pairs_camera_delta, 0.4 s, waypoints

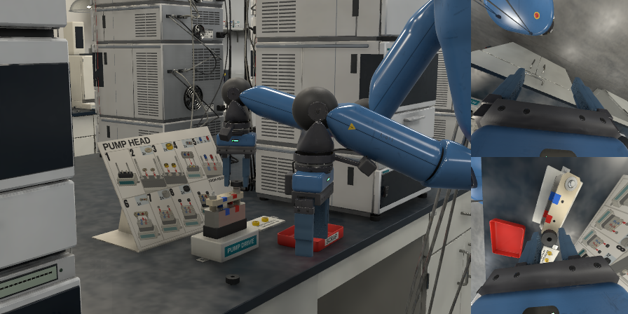R 3 61 1552, 0 98 18, -99 -2 12, 36. L 131 141 1050, 0 98 18, -36 17 -92, 94. Base. Camera 506, 0 -98 -18

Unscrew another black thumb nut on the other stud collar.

R: position x=+0 y=+0 z=+0 rotation rx=+0.1 ry=+27.5 rz=+4.8 grip=-36 | base forward=+0 left=+0 turn_left=+0.0
